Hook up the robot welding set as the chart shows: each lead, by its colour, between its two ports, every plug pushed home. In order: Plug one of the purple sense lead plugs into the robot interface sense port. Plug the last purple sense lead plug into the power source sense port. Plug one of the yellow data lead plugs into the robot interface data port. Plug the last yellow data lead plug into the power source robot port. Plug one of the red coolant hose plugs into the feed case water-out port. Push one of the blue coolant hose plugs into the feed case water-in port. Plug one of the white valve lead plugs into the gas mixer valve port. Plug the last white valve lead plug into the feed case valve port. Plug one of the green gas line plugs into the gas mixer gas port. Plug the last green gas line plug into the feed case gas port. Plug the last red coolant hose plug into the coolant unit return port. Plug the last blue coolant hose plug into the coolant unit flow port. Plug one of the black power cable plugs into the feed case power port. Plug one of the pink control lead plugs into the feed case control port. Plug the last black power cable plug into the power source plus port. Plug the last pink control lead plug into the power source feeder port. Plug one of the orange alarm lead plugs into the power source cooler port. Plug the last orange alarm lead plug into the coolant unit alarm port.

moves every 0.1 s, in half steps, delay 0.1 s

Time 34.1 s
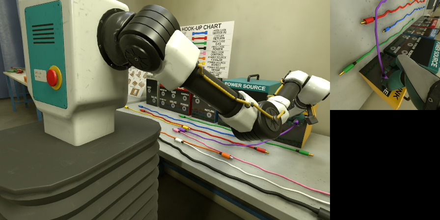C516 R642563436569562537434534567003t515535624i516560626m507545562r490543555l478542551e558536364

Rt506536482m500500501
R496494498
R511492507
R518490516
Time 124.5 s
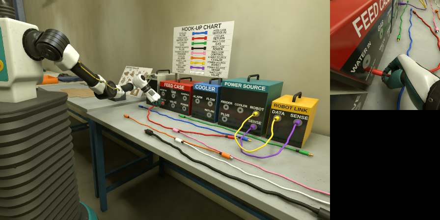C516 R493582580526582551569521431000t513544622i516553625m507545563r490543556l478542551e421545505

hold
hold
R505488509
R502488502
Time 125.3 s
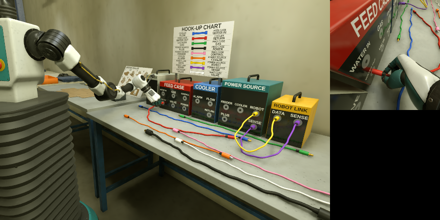C516 R493582580526581552569521431000t514544622i517552625m507545563r490543556l478542551e421546504

R489490487
hold
hold
hold
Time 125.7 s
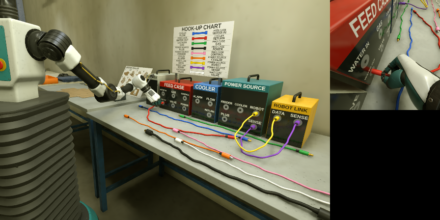C516 R493582579526581552570522432000t515544622i517552625m507545563r490543556l478542551e421548502

R502490502
R509490511
R512488516
R512488516
R512490516
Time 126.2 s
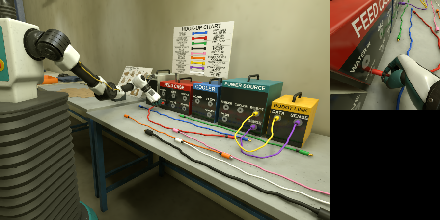C516 R493582580526582551569521431000t514544622i517552624m507545563r490543556l478542551e421545504

R511490513i507469482
R506490503t504517492i504478489m500500502r500499502l500499501
R501488494t503498500i501497498m499499507r500498507l501498505
R499488494t502485503i499511501m499499506r500498506
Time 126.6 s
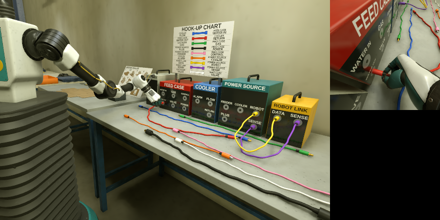C516 R493583580526582551569521431000t513545621i517552624m507545563r490542556l478542551e421545505

R498488496t502484503i498514501m500499508l500499504
R496488496t501486503i498514501m500500505r500500502l500499503
R495492493t500494501i499508500m500499503r500500502
R493488489t500499500i500501500m500500501r500500502l500500502
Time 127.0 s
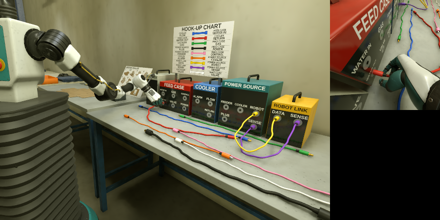C516 R494581580527581552570521432010t515529624i515565625m506543573r490541562l478540556e421546503

R493480487i500498500m500500501r500500502l500500502
R490466483498496500500r500500502
R488454480496488502500l501500501
R486444478494478503500
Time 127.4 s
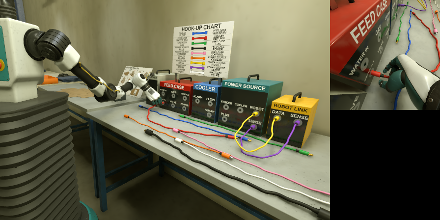C516 R492579578526581552570521432012t515528624i515566625m506543574r490540565l478539559e422548501

R484442478491470505500
R480440480489464507500
R480442480487460507500
R480442482487458507500
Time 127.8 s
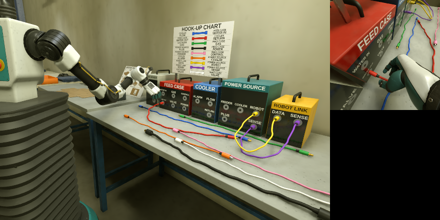C516 R489568574515585551581520444011t515528624i515566625m506543574r490541566l479539559e425550496

R480442482487458507500
R480444484487460507500
R482448484489464505500
R486458486491472505500
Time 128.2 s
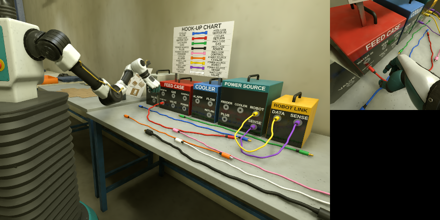C516 R485558570498589545592520466011t515528624i515566625m506543574r490541566l479539559e431548492

R489470491494480503500
R493482495
hold
hold
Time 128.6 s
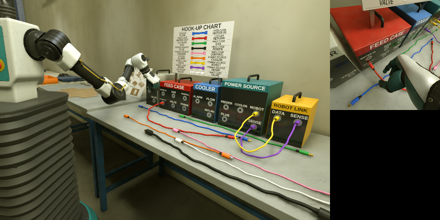C516 R483553568489591540596520480011t515528624i515566625m506543574r490541566l479539559e435546491

hold
R496498504502496500500
R491500507502488498500
R482504514502478496500
R478508519503470492500
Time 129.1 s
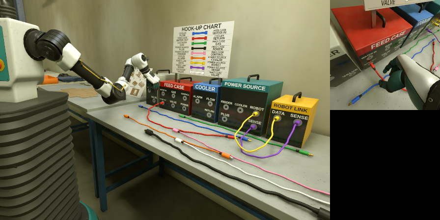C516 R482553569488591540596521483011t515528624i515566625m506543574r490541566l479539559e435546491

R473514523505464493500
R473518525507460493500
R473522525507460493500
R475522525505460493500
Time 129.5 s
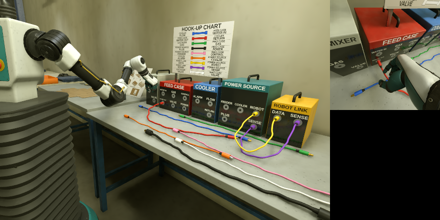C516 R478556573483590539599516505011t515528624i515566625m506543574r490541566l479539559e434549488

R475526523505460493500
R475526521505460493500
R478528519507460493500
R480528520507462491500
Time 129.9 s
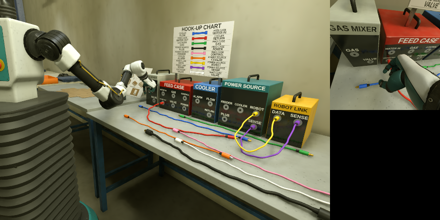C516 R473562578477590537594511532011t515528624i515566625m506543574r490541566l479539559e433551484

R480532518507462491500
R480532516505462493500
R484534514505462493500
R489534511505464495500
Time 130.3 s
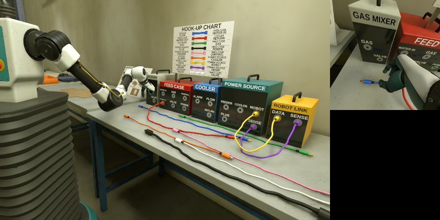C516 R469568582473590534583504555011t515528624i515566625m506543574r490541566l479539559e433553481

R493530505505472495500
R496518502502482496500
R496508500502492498500
R496500500
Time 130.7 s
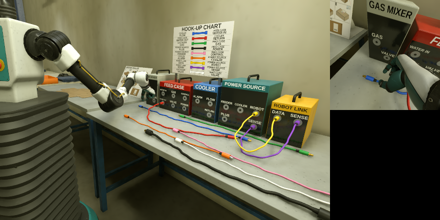C516 R468575584470591530571500571011t515528624i515566625m506543574r490541566l479539559e434553480

hold
hold
R494504503504500504500
R487514509509500509500
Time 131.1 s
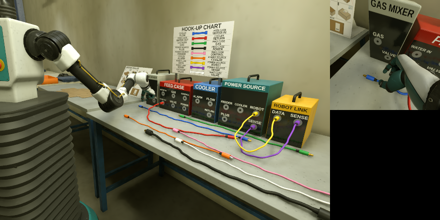C516 R468575584469590530570500571011t515528624i515566625m506543574r490541566l479539559e434553479

R478528518516500516500
R471536523520500518500
R473540521518500518500
R480538516514500514500
